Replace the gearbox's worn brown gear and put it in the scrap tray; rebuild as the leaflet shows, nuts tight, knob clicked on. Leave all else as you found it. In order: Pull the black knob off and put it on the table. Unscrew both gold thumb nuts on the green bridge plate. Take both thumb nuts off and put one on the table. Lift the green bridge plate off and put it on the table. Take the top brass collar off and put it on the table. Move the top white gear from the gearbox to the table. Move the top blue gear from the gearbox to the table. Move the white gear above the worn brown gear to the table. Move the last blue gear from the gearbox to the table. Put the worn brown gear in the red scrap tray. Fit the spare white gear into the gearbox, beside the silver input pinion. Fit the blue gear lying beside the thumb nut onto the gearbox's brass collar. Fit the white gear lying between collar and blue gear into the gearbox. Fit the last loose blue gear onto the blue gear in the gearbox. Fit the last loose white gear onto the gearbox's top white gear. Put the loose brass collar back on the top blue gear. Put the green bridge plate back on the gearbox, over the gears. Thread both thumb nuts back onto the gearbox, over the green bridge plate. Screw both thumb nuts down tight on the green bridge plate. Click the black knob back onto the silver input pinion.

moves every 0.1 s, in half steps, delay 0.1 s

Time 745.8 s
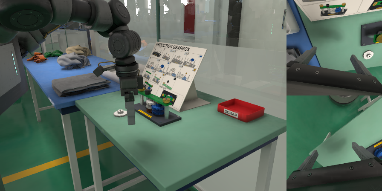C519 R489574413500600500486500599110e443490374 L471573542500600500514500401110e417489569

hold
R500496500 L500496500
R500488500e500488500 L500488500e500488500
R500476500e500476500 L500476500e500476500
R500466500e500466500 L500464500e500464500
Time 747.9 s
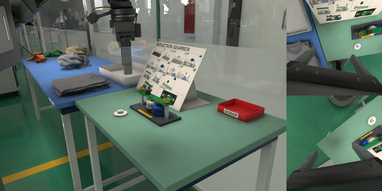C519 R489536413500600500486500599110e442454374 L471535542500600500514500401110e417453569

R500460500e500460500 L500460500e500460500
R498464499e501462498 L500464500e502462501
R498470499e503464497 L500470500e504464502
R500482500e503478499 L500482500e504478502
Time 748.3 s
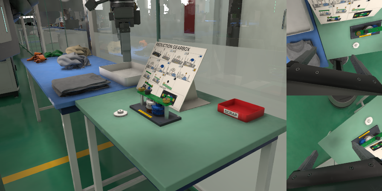C519 R489528413500600500486500599110e443446374 L471527542500600500514500401110e417445569

hold
hold
hold
hold
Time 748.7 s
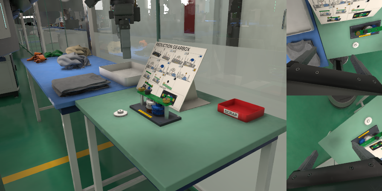C519 R489527413500600500486500599110e443443374 L472526542500600500514500401110e417442569

hold
L498498499 B500500499
B500500492
B500500479
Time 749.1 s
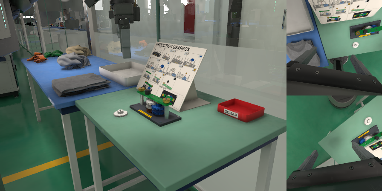C519 R489527413500600500486500599110e443443374 L472525542500600500514500401110e417442569

R499500497 L502498496 B500500465
B500500455
R498500493 B500500445
L499500496 B500500436
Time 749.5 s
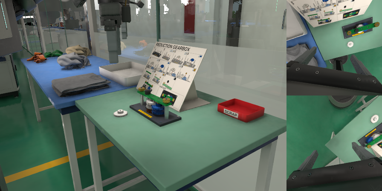C519 R482527396500600500498500600110e434443364 L480525526500600500503500400110e427442561

R499500498 B500500430
B500500427
L498498498 B500500426
R498498500 B500500426
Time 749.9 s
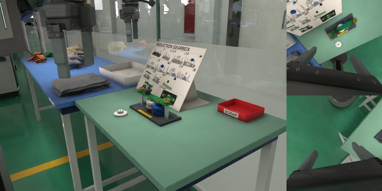C519 R465527365500600500519500598110e412443345 L491526493500600500481500402110e446442539

B500500429
B500500435
B500500441
B500500450
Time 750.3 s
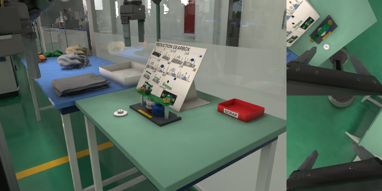C519 R442527340500600500539500592110e385443332 L494525459500600500461500408110e460442514

L501500504 B500500462
R503498504 B500500474
L501500506 B500500487
R503500505 L501500506 B503500498
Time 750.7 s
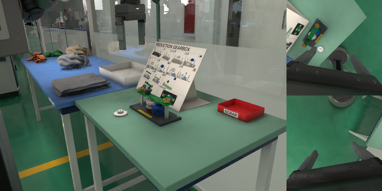C519 R429527330500600500549500587110e369443327 L493525443500600500452500413110e466442498

B510500504
B520500507
B531500510
B540500512
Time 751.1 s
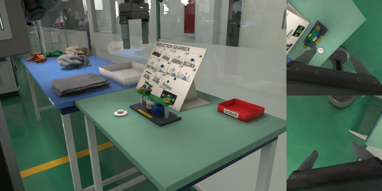C519 R435526329500600500548500588110e374443325 L497525443500600500453500412110e469442497

L507504496 B548501515
B554501517
B559501517
B563501518
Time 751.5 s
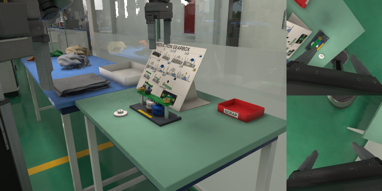C519 R461527323500600500544500590110e397443317 L518525440500600500457500410110e485442493

B563501519
B564501519
B562501519
R500498502 B558501518
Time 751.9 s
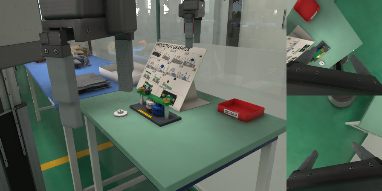C519 R494527317500600500538500592110e430443308 L544526437500600500462500407110e508442489

B554501516
B546501513
B539501511
B530501508
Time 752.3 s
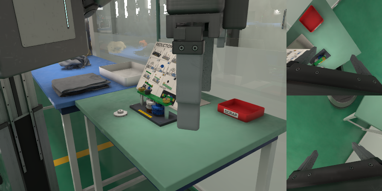C519 R521527315499600500534500594110e459443302 L565526437500600500467500406110e527442486

B519500505
B510500502
B503500504
B499500511
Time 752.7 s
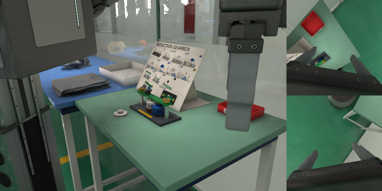C519 R530527314499600500532500595110e470443300 L572526437500600500468500405110e535442485

B499500521
L500500504 B500500531
R506500506 L504502506 B500500541
B500500549
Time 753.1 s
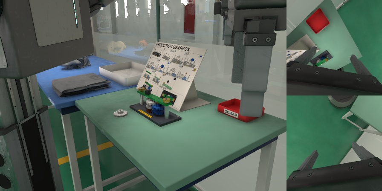C519 R536527322500600500526500597110e477443303 L570525448500600500475500403110e532442492

L500500504 B500500556
B500500561
L496498502 B500500567
R500500500 B500500574
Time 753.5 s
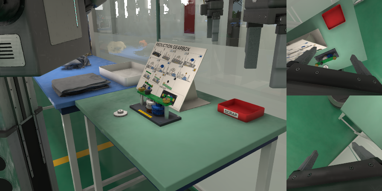C519 R553527346500600500508500600110e497443316 L564525475500600500492500400110e519442511

R502500502 L500500502 B500500577
B500500578
B500500580
B500500581
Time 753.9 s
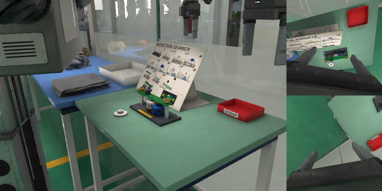C519 R568527381500600500485500599110e520443338 L548526510500600500516500401110e497442533

B500500578
B500500577
L500500500 B500501573
B500501567
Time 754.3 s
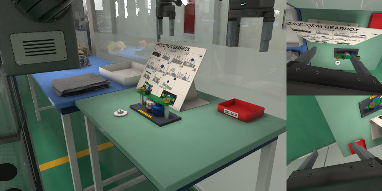C519 R574527419500600500462500592110e538443366 L525525539500600500539500408110e468442550

B500501562
B499501554
B499501547
R499500496 L502498496 B500501539
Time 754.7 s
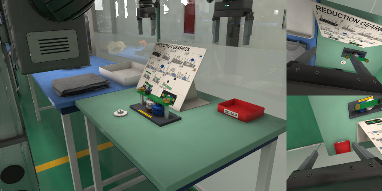C519 R573527448500600500446500584110e547443391 L502526557500600500555500416110e444442558

R500500497 B500501529
R503500497 B500501519
L503500497 B500501509
R501500494
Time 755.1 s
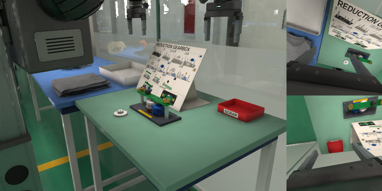C519 R570527461500600500439500579110e550443403 L492526564500600500561500421110e431442560

L502498496
hold
hold
hold
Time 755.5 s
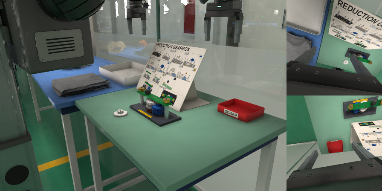C519 R571527460500600500439500579110e550443403 L492525563500600500561500421110e431442560

B500500500 E497503
E478520
E449547
E423572
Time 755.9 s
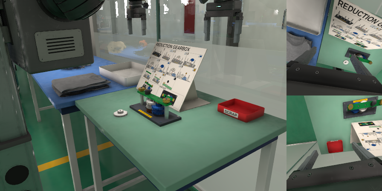C519 R570527460500600500439500579110e550443403 L492525564500600500561500421110e431442560

E414581
E428568
E455542
hold
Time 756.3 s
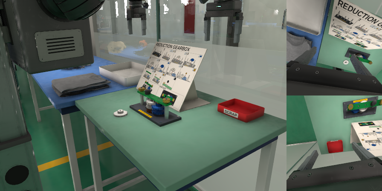C519 R570527460500600500439500579110e550443403 L492525564500600500561500421110e431442560

hold
hold
hold
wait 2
R482508509500454500460
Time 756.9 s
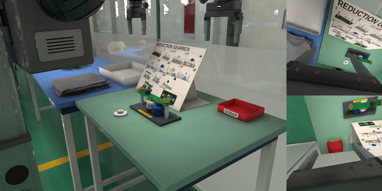C519 R570527460500600500439500579110e550443403 L492525564500600500561500421110e431442560

R463518519500406500460
R448526527500386500460e489490521
R439528531500386500460e488490527
R433530533500386500460e496506529
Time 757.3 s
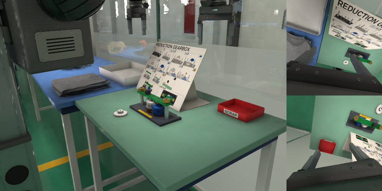C519 R564530464500600500407500537086e549442406 L492525563500600500561500421110e431442560

R435532534500388500471
R436534532500386500500
R437532535500386500500
R435532534500386500500e480498546
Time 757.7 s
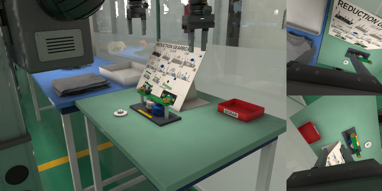C519 R550537471500600500411500455042e547443413 L492525564500600500561500421110e431442560

R435530534500386500500e477496549
R433530533500386500500e473498551
R435532534500386500500e472500553
R435532534499386502500e469502554
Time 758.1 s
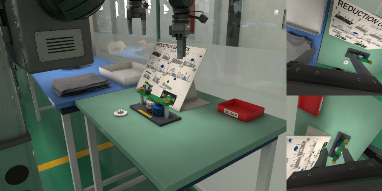C519 R536544478501600500474500403042e542442424 L492525564500600500561500421110e431442560

R435532534499386502500e475512552
R436534532500386500500e480524551
R439534534502388501500e473520551
R442540533502386501500
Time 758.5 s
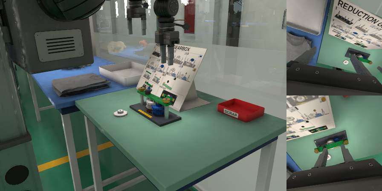C519 R523551485500600499555499417042e537445436 L492525564500600500561500421110e431442560

R444544534500386500500
R449548532500388500500e471536555
R456554531500386500500e485552546
R471550525500386500500e491550534
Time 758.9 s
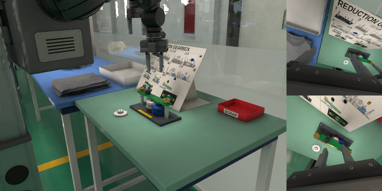C519 R511560492500600499599499485042e529450448 L492525564500600500561500421110e431442560

R482540518500394500500e494544524
R491522509502432501500e502528510
R496506503502474501500
R501500498
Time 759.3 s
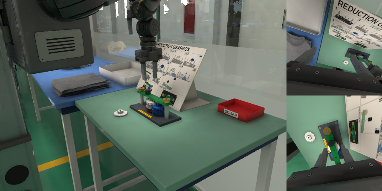C519 R506569496500600500585500553042e528459453 L492525564500600500561500421110e431442560

hold
R498506499
R490540493
R481572485e505566516
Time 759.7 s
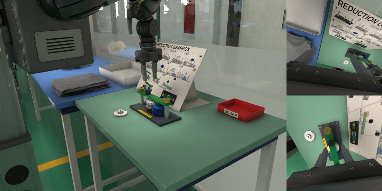C519 R506569496500600500584500554042e528460453 L492525564500600500561500421110e431442560

R484572487e513574509
R494548495e509552505
R498526499e503528504
R500512500
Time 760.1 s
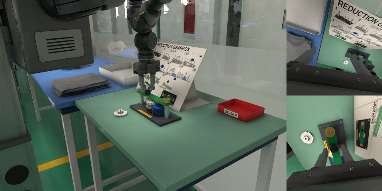C519 R503582494500600500584500554042e530472455 L492525564500600500561500421110e431442560

hold
R500502500
R500500500500500500460
R500500500500500500460
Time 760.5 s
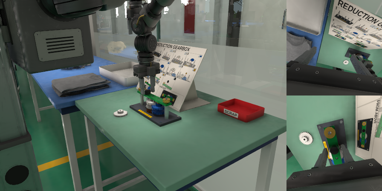C519 R503584494500600500584500554042e530474456 L492525564500600500561500421110e431442560

R500500500500500500460
R498500499500500500466
hold
hold
